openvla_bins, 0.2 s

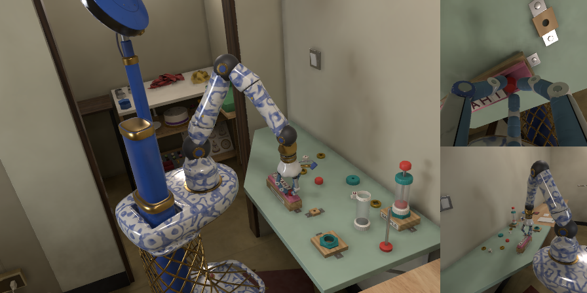R 280 171 1517, 17 84 52, -64 49 -59, 20, tips 0 -19 145, 12 7 144, -17 11 145. Camera 980, -13 -87 -47

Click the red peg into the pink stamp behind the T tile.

125 108 117 127 130 125 88 128 120 128 134 132 128 121 132 128
